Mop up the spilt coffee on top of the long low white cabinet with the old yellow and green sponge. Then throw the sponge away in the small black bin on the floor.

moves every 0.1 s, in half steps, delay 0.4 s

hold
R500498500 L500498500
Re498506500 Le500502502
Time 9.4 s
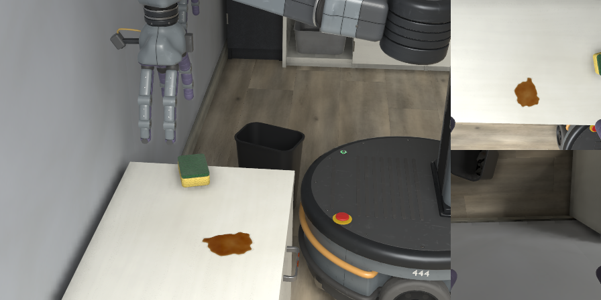C530 R463667697500600500485500401151t522413676i522587676m478587676r478413676e537616775 L464660554500600500515500599151t522588676i522412676m478412676r478588676e566606519

hold
Re498516500 Le498514500
Re496522498 L500496500e498514500
Re496526498 Le498516500
Re496520498 Le498510502
Re496520498 Le498510502
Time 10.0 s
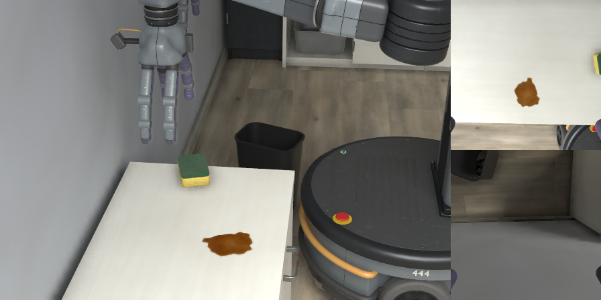C530 R463667697500600500485500401151t522413676i522587676m478587676r478413676e536617775 L464660554500600500515500599151t522588676i522412676m478412676r478588676e566607519

Re496518498 L500498500e500506502
R500500500 L500500500e498506502
L500500500e502502500
R500500500
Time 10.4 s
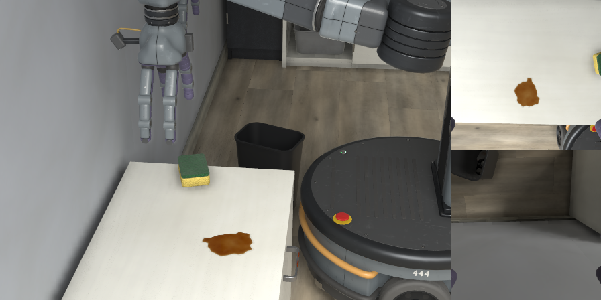C530 R463667697500600500485500401151t522413676i522587676m478587676r478413676e536623775 L464660554500600500515500599151t522588676i522412676m478412676r478588676e566611519

hold
hold
hold
L500502500
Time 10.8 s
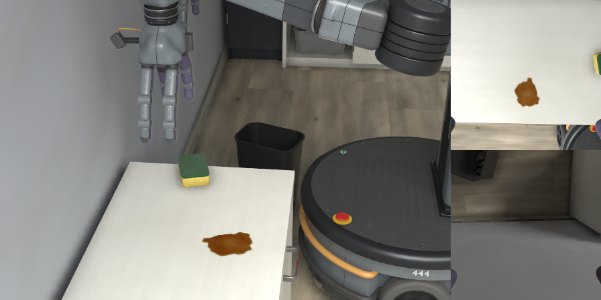C530 R463667697500600500485500401151t522413676i522587676m478587676r478413676e535625775 L464660554500600500515500599151t522588676i522412676m478412676r478588676e566611520

L502506500500502500500
L504516500500506498500
L506526501500510498500
L509536505500512498500
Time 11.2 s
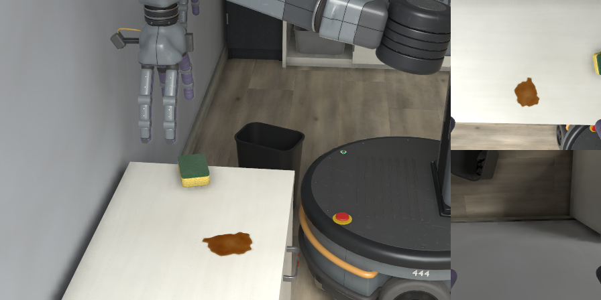C530 R463667697500600500485500401151t522413676i522587676m478587676r478413676e535625775 L464660554500600500515500599151t522588676i522412676m478412676r478588676e566611520

L511546511500516496500
L512554517500522496500
Re502500500 L511560525502526496500e496556502
L512564538502530496500e489572507
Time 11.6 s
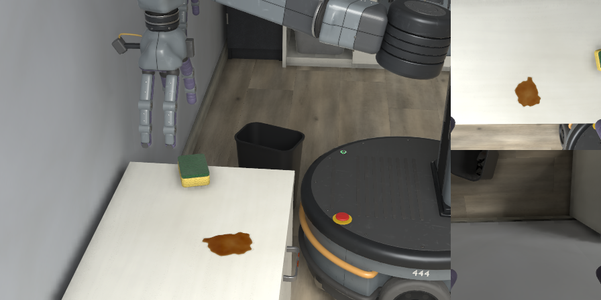C530 R463667697500600500485500401151t522413676i522587676m478587676r478413676e535625775 L465664554501600500520500598151t522588676i522412676m478412676r478588676e566617519

L510568553502538496500e485568510
L511566566502540496500
L509558576504542498500
L509556584504544500500e475558521
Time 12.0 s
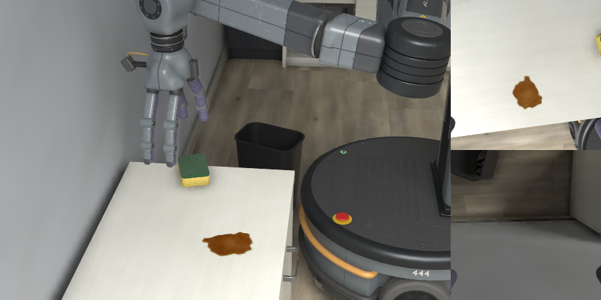C530 R463667697500600500485500401151t522413676i522587676m478587676r478413676e535625775 L468676559504600501536498593151t522588676i522412676m478412676r478588676e565626520

L508548591504546502500e471552525
L509538598504546502500e467548528
L509532600502546502500e462542530
L509524596502546504500e464536530
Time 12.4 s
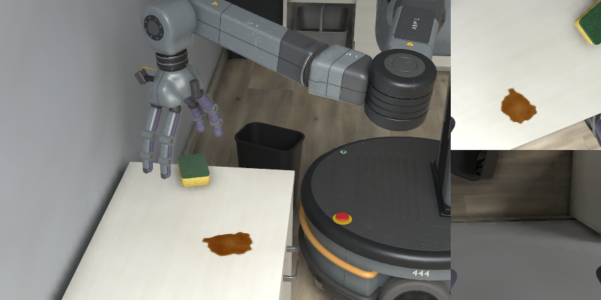C530 R463667697500600500485500401151t522413676i522587676m478587676r478413676e535625775 L470690574507600501564495577151t522588676i522412676m478412676r478588676e560641524

L510516590501542506500e469532529
L511510582501538506500e471526527
L510508572502532504500e473520525
L510504557502526504500e477514522
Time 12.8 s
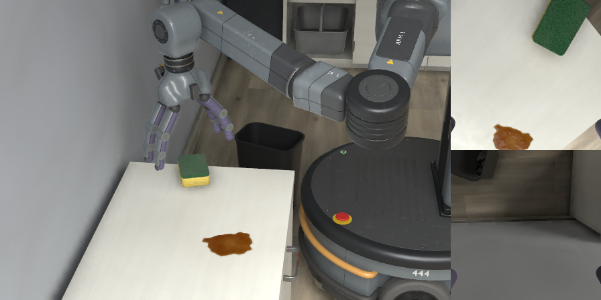C530 R463667697500600500485500401151t522413676i522587676m478587676r478413676e535625775 L471698595506600500587495549151t522588676i522412676m478412676r478588676e552651530

L507502543502520504500e484508514
L505500529502514502500
L502500514
L502500504500502500500
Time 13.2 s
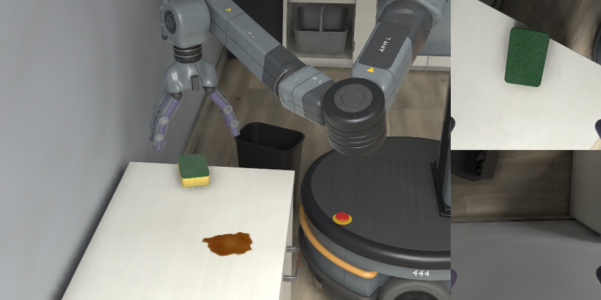C530 R463667697500600500485500401151t522413676i522587676m478587676r478413676e535625775 L473701614501600500598499522151t522588676i522412676m478412676r478588676e545655536

hold
hold
L500516500t500497500i500504500m500504500r500496500
L500536500t500488500i500512500m500512500r500488500
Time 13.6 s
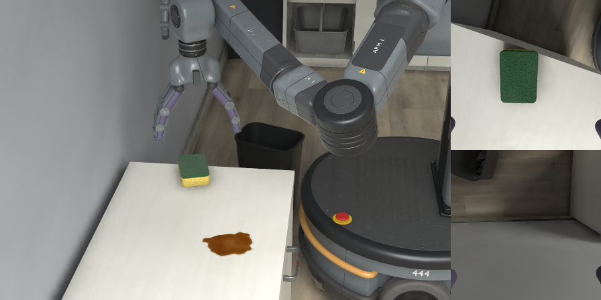C530 R463667697500600500485500401151t522413676i522587676m478587676r478413676e535625775 L474701618500600500599500515151t522588676i522412676m478412676r478588676e544656538

L500554500t500488500i500512500m500512500r500488500
L500560500t500490500i500509500m500509500r500491500
L502550500t500496501i500510502m500510502r500490502
L500532500t500504500i500502500m500502500r500498500
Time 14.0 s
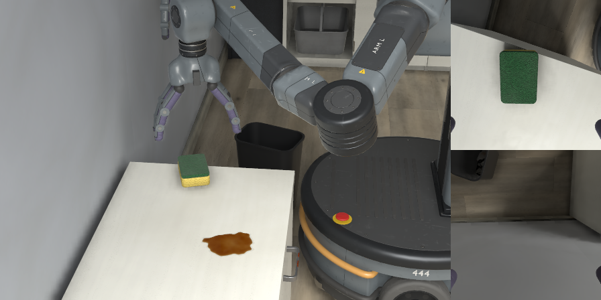C530 R463667697500600500485500401151t522413676i522587676m478587676r478413676e535625775 L474703618501600500599499515151t522586676i522415676m478415676r478585676e544657538

L500516500t500502499
Lt500499499i500498499m500498499
Lt500486501i500518501m500518501r500482501
Lt500498500i500500499m500500499r500500499
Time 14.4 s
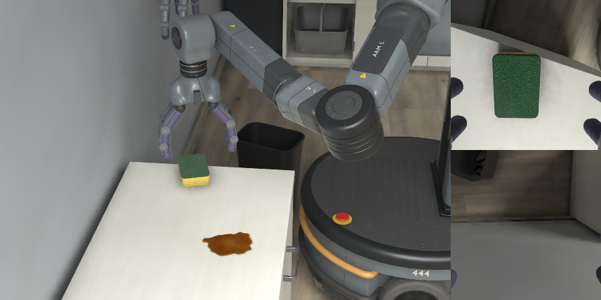C530 R463667697500600500485500401151t522413676i522587676m478587676r478413676e535625775 L474715618501600500599499515126t522574677i522428677m478428677r478572677e546660538

L498502500t500497500i500500499m500500499r500499499
L490516501t500493499i500502499m500502499r500498499
L482532502i500510500m500510500r500490500
L484546502t500489500i500512500m500512500r500488500
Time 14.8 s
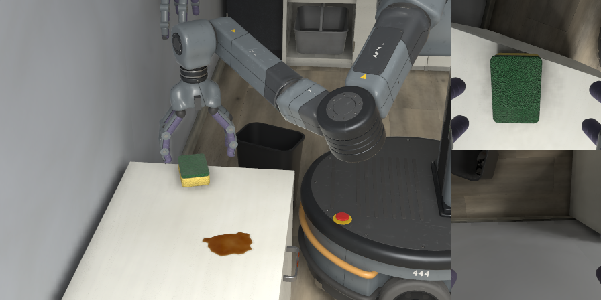C530 R463667697500600500485500401151t522413676i522587676m478587676r478413676e535625775 L474716618500600500599500515115t522569677i522435677m478435677r478565677e546660538

L494550501t500491500i500511500m500511500r500489500
L498540500i500511500m500511500r500489500
L500526500t500495500i500512500m500512500r500488500
L500512500t500495500i500512500m500512500r500488500
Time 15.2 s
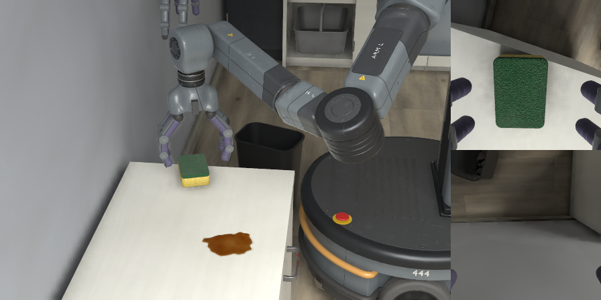C530 R463667697500600500485500401151t522413676i522587676m478587676r478413676e535625775 L471722618501600500599499515101t522561676i522441676m478441676r478559676e546662540

Lt500493500i500512500m500512500r500488500
Lt500490500i500512500m500512500r500488500
Lt500488500i500511500m500511500r500489500
Lt500488500i500506500m500506500r500494500
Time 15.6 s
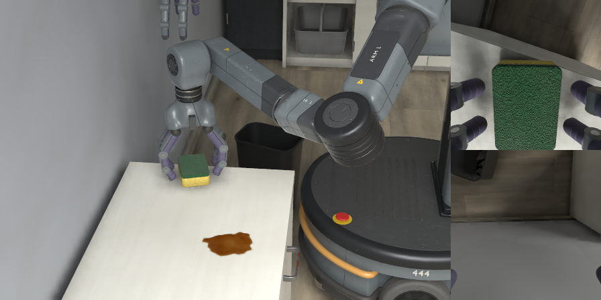C530 R463667697500600500485500401151t522413676i522587676m478587676r478413676e535625775 L471729618501600500599499515083t522554676i522452676m478452676r478548676e546664541

Lt500488500i500505500m500506500r500494500
Lt500497499i500507498m500507498r500493498
Lt500493498i500516496m500516496r500484496
Lt500488497i500524494m500524494r500476494
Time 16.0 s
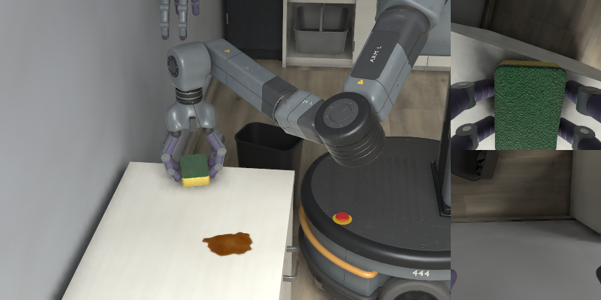C530 R463667697500600500485500401151t522413676i522587676m478587676r478413676e535625775 L471729618500600500599500515060t522543676i522464676m478463677r478538677e546664541

Li500522494m500522494r500478494
Lt500488497m500518495r500481495
Lt500490498i500514496m500514496r500485496
Lt500494499i500508499m500508499r500490498
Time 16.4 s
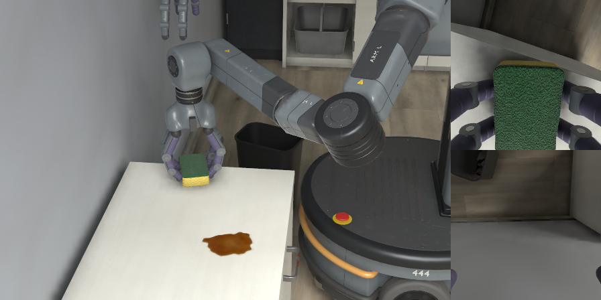C530 R463667697500600500485500401151t522413676i522587676m478587676r478413676e535625775 L471729618500600500599500515049t522537675i522469675m478468675r478533675e546664541

Lt500497500i500505500m500505500r500493499
L500496496t500499500i500503500m500503500r500495500
L502484482t500499500i500503500m500503500r500496500
L505474460500504500500i500503499m500503499r500496499
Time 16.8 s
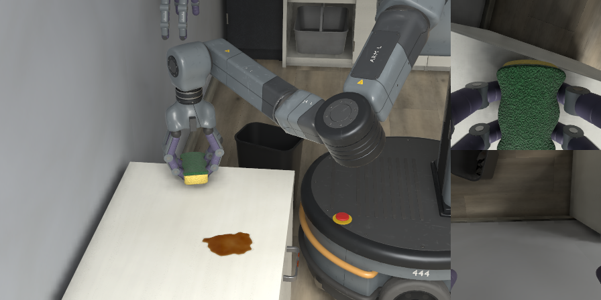C530 R463667697500600500485500401151t522413676i522587676m478587676r478413676e535625775 L471729618500600500599500515034t522531675i522477674m478477674r478525674e546664541

L508474432500512500500t500498500
L510480413500520500500t500498500i500504499m500504499r500495499
L509486404500524500500m500504499r500495499
L509492404500526500500i500504499
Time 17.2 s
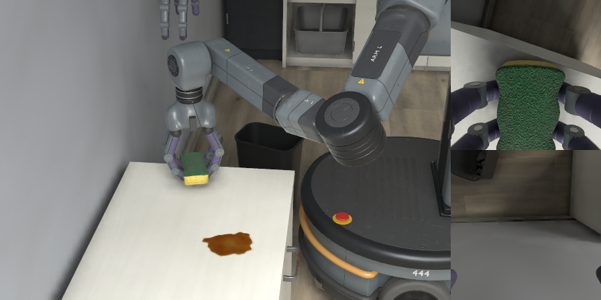C530 R463667697500600500485500401151t522413676i522587676m478587676r478413676e535625775 L471726615500600500599500514041t522534676i522473676m478473676r478529676e548661538

L509496404500528500500t500498499
L509500404500528498500
L509502404500526498500m500505499r500495499
L509506404500526500500
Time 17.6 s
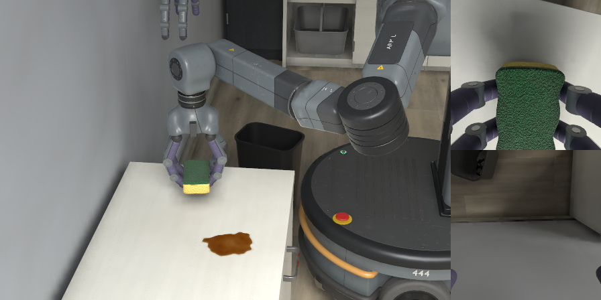C530 R463667697500600500485500401151t522413676i522587676m478587676r478413676e535625775 L474722594500600500600500496045t522535676i522471677m478470676r478531677e558645526

L509510404500526500500t500496500i500506499m500506499r500493499
L510516411500522500500t500495499i500508498m500507498r500491498
L509522423500514500500m500508498
L507524440500508500500i500507498m500507498r500492498
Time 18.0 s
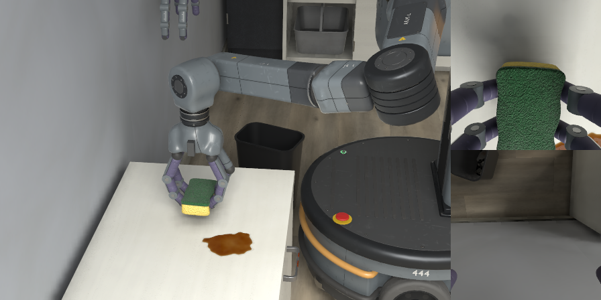C530 R463667697500600500485500401151t522413676i522587676m478587676r478413676e535625775 L476723575500600500598500478047t522536676i522470677m478470676r478532677e565625520

L504522464i500506499m500506499
L504518484t500497500r500494499
L500508496498500500500i500505499m500505499
L500504498
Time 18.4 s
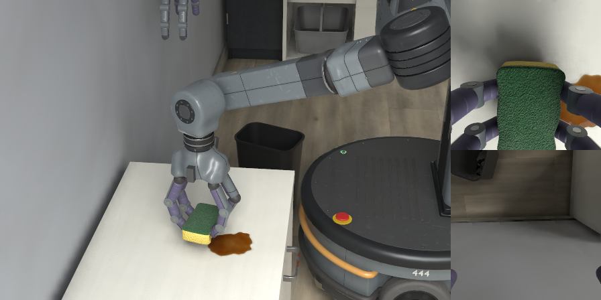C530 R463667697500600500485500401151t522413676i522587676m478587676r478413676e535625775 L478727557500600500593500464046t522535676i522471676m478470676r478531677e569614519

hold
hold
L515502496m500505499
L529504489
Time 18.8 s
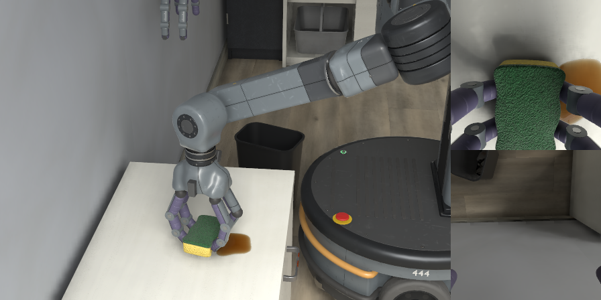C530 R463667697500600500485500401151t522413676i522587676m478587676r478413676e535625775 L478729554500600500593500463046t522536676i522470677m478470676r478531677e569614519

L542504485t500497499
L548502481i500505499e522446503
L551502480
L552502482
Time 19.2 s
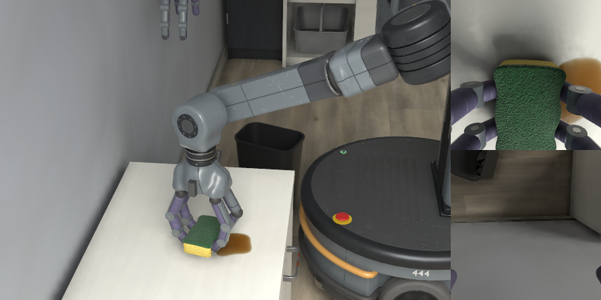C530 R463667697500600500485500401151t522413676i522587676m478587676r478413676e535625775 L480729553500600500593500463046t522535676i522470677m478469676r478531677e570610519

L554502484
L551502492
L537504514
L518504534
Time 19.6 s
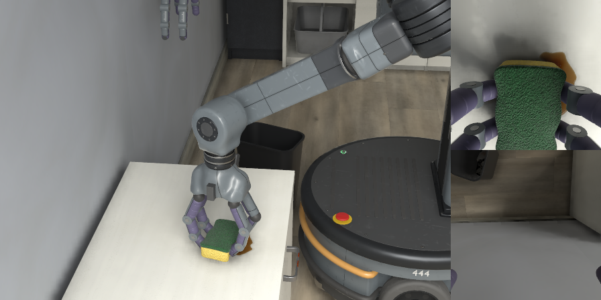C530 R463667697500600500485500401151t522413676i522587676m478587676r478413676e535625775 L490729549499600500593500463047t522535676i522470677m478469676r478531677e574599520

L492502537
L468502533
L455502527i500506499
L449502522m500506499
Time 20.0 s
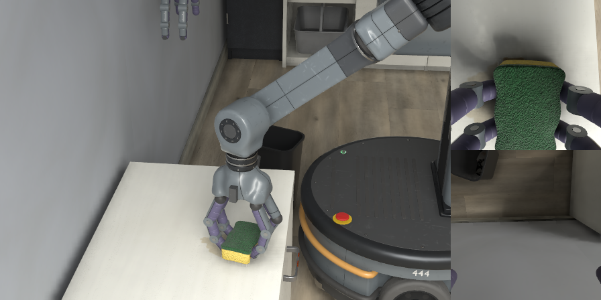C530 R463667697500600500485500401151t522413676i522587676m478587676r478413676e535625775 L498729549499600500593500463047t522536676i522470677m478469676r478531677e576593521

L449502522
L451502523i500506499
L460502518
L470502513
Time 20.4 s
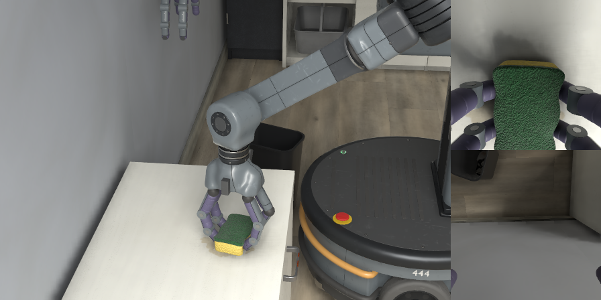C530 R463667697500600500485500401151t522413676i522587676m478587676r478413676e535625775 L491729556500600500593500463047t522536676i522470677m478469676r478532677e572603519

L485502508
Li500505499m500505499
hold
hold
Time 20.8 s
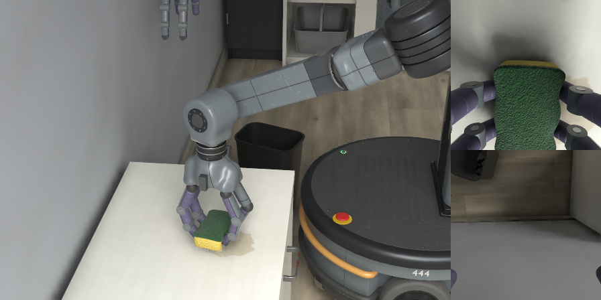C530 R463667697500600500485500401151t522413676i522587676m478587676r478413676e535625775 L482729559500600500593500464046t522536676i522470677m478470676r478532677e569614519

L502486516r500494499
L506470535
L513464562i500505499
L522468587500502500500
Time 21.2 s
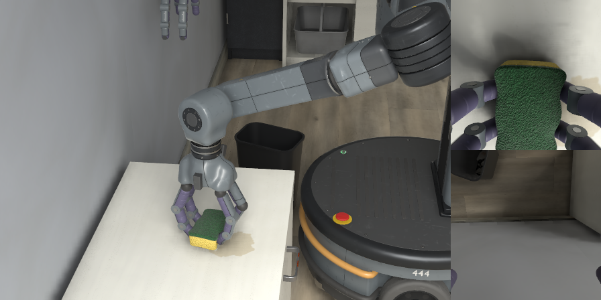C530 R463667697500600500485500401151t522413676i522587676m478587676r478413676e535625775 L481729560500600500593500464046t522536676i522470677m478470676r478532677e569615519

L525476601
L524484603500502500500
L526490604
L526494604500502500500
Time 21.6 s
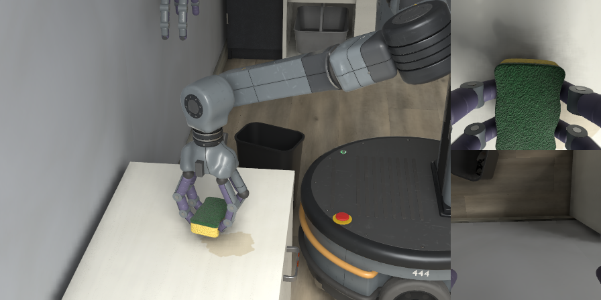C530 R463667697500600500485500401151t522413676i522587676m478587676r478413676e535625775 L484723573500600500593500463047t522536676i522470677m478469677r478532677e568615519

L524496603
L524500603502502500500
L526502604502504500500
L526504604
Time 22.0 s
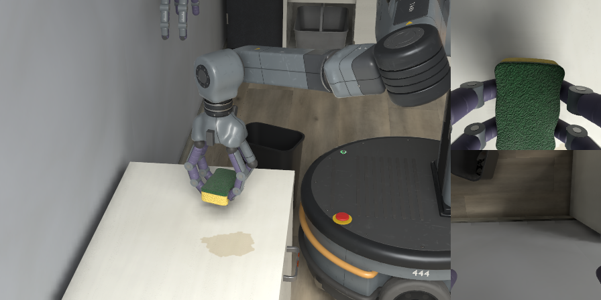C530 R463667697500600500485500401151t522413676i522587676m478587676r478413676e535625775 L489720595500600499592500462047t522536676i522470677m478469677r478532677e564631521

L526506606500502500500
L526508606500502500500
L526508604500502500500e458572572
L527510602500504500500e457562574
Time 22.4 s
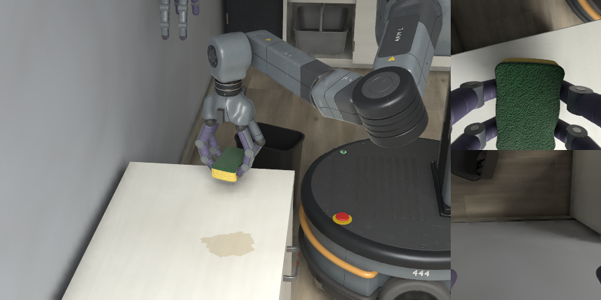C530 R463667697500600500485500401151t522413676i522587676m478587676r478413676e535625775 L493720615500600500592500460047t522536676i522470677m478469677r478532677e557653529

L524512603e461558580
L524514603502502500500
L525514601502502500500
L527516602
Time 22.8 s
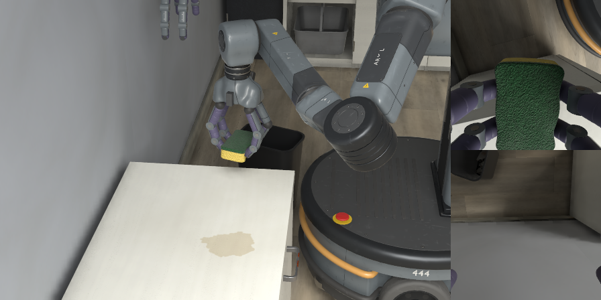C530 R463667697500600500485500401151t522413676i522587676m478587676r478413676e535625775 L499722639500600500591500459047t522536676i522470677m478469677r478532677e547670545

L527518602500502500500
L527518602500504500500
L525520601
L525522601502502500500
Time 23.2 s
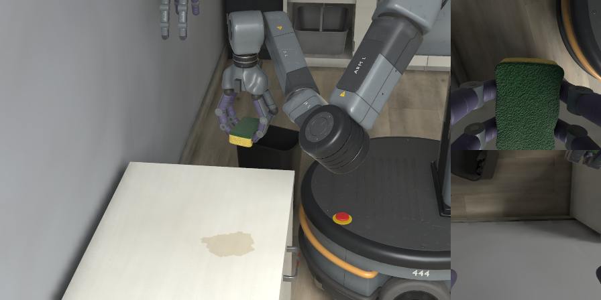C530 R463667697500600500485500401151t522413676i522587676m478587676r478413676e535625775 L504725661500600500590500457047t522536676i522470677m478469677r478532677e540681564

L525524601
L527526600502502502500
L525528599502504502500e492504584
L525530599e494500584
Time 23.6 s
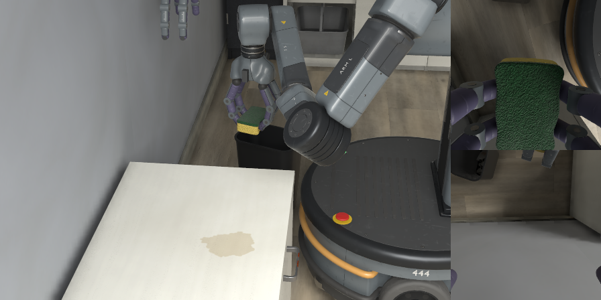C530 R463667697500600500485500401151t522413676i522587676m478587676r478413676e535625775 L509730684500600499590499455047t522536676i522470677m478469677r478532677e535687585

L525534597502502500500
L525536597
L523540595502502500500
L522544591
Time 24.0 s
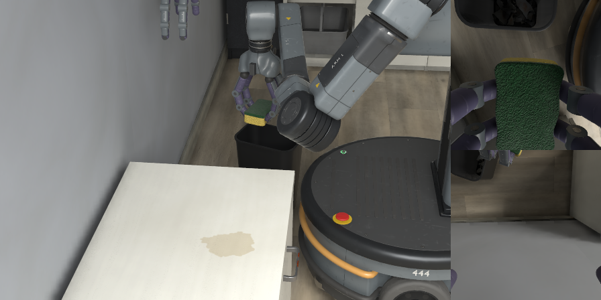C530 R463667697500600500485500401151t522413676i522587676m478587676r478413676e535625775 L514736706500600499589500454047t522536676i522470677m478469677r478532677e534689605

L521548583504502500500
L518546573504502500500
L512536552
L507524531
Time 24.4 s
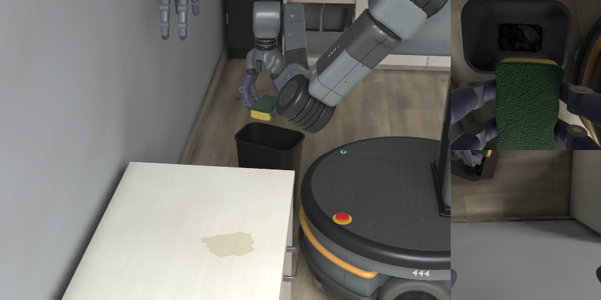C530 R463667697500600500485500401151t522413676i522587676m478587676r478413676e535625775 L520744728500600498588499452047t522536676i522470677m478469677r478532677e536688625

hold
L500504502
hold
hold
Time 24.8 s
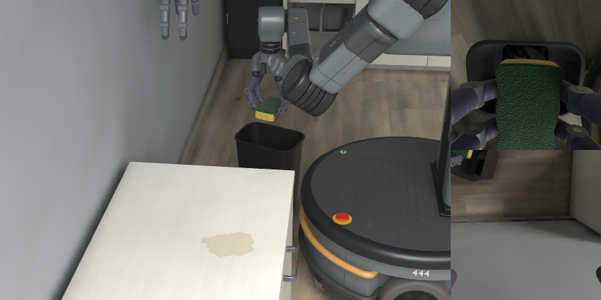C530 R463667697500600500485500401151t522413676i522587676m478587676r478413676e535625775 L523753742500600499587500452047t522536676i522470677m478469677r478532677e540686636

L499514492e495500491
L495532487
L493552487
L497566490
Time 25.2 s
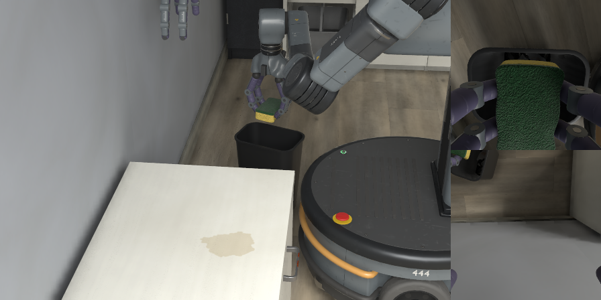C530 R463667697500600500485500401151t522413676i522587676m478587676r478413676e535625775 L523753743500600500587500452047t522536676i522470677m478469677r478532677e540686636

L499572494
L498570498
L500568500e505500511
L502566500e491490511
